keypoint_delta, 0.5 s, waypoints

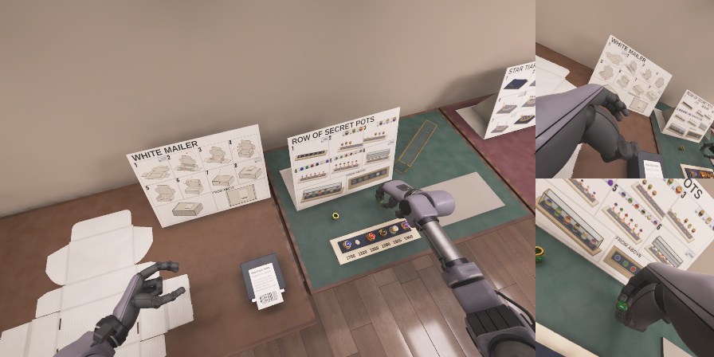R 424 825 373, 0 100 -1, -29 0 96, 12, tips 15 34 124, 22 62 125, 5 60 125, -12 42 56, -28 39 51. L -224 640 83, 83 43 34, 47 -23 -85, 48, tips 15 -16 124, 23 -78 126, 5 -78 125, -11 -40 66, -27 -37 59. Base. Head -17 60. Camera 877, 0 87 50, 100 0 0

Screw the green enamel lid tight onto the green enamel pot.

R385489469496500513503500490t501510497i500495499m500496498r500500500l500500501 L500500500502499496498501504t500500500i500500500m500500500r500500500l500500500 B500500500
